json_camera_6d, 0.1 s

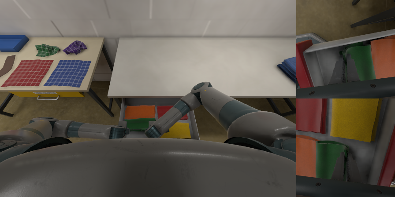R 29 244 798, 1 23 97, -1 97 -23, 9. L -165 244 800, 0 23 97, 1 -97 23, 7. Base. Head 0 62. Camera 1547, 0 -47 -88
{"right": {"position": [0.029, 0.244, 0.798], "rotation": [1.000, 0.005, -0.012, -0.008, 0.973, -0.232], "gripper": 0.009}, "left": {"position": [-0.165, 0.244, 0.800], "rotation": [-1.000, -0.014, 0.002, 0.014, -0.973, 0.230], "gripper": 0.007}, "base": [0.000, 0.000, 0.000], "head": [0.000, 1.082]}

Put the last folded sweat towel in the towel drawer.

{"right": {"position": [0.029, 0.247, 0.798], "rotation": [1.000, 0.004, -0.014, -0.007, 0.971, -0.240], "gripper": 0.006}, "left": {"position": [-0.165, 0.246, 0.800], "rotation": [-1.000, -0.014, 0.003, 0.014, -0.970, 0.243], "gripper": 0.005}, "base": [0.000, 0.000, 0.000], "head": [-0.001, 1.081]}
